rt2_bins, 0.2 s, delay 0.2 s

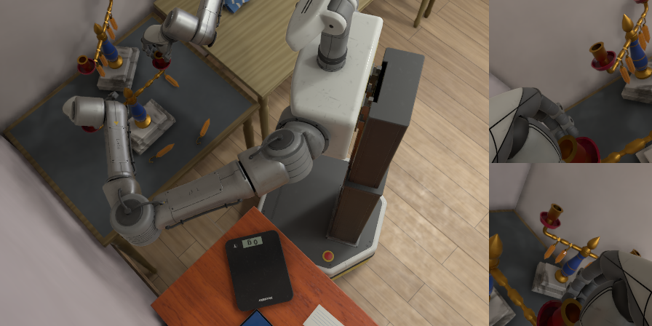R 605 -86 294, 0 0 -100, 99 -17 0, 29, tips 15 28 134, 24 74 135, 6 73 135, -11 69 132. L 732 185 294, 0 0 -100, -93 36 0, 42, tips 14 -22 134, 25 -80 136, 7 -80 135, -11 -80 131. Base. Camera -29 705 1702, 17 -34 -92, -95 -31 -7

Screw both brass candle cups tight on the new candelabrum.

0 127 116 136 128 128 128 150 128 128 128 128 128 128 128 128 128 128 130 128 130 127 143 128 128 128 151 128 128 128 128 128 128 128 128 128 128 128 128 128 128 128
